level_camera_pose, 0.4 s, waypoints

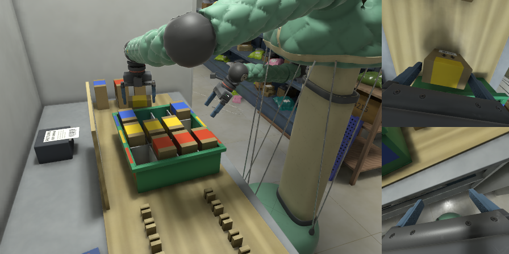R 100 560 1145, -56 82 -10, -17 0 98, 110. L -209 479 1049, 0 100 -1, 98 1 19, 109. Base. Camera 597, 1 50 87, 100 -2 0
R525640536444582490483500598110 L448620512500600499598501519109 B500500500

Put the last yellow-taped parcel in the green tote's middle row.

L448620512500600499598501519086
